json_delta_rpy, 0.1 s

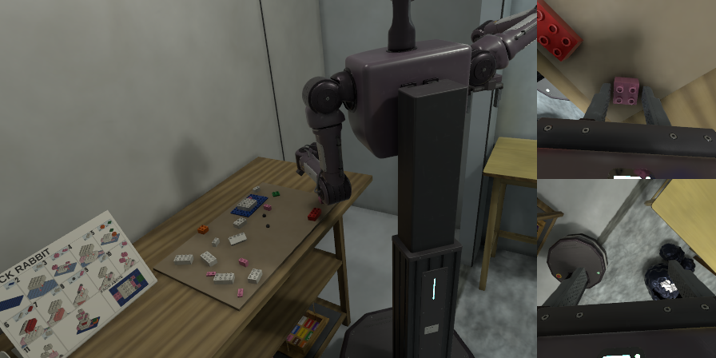R 369 -491 299, 0 0 -100, 0 -100 0, 110. L 387 179 35, 0 1 -100, 100 7 0, 42. Base. Camera -957 487 864, 89 -6 -46, -15 -98 -15

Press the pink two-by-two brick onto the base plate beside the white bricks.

{"left": {"position": {"x": -0.1, "y": 0.2, "z": -0.6}, "grip": 0.18}}
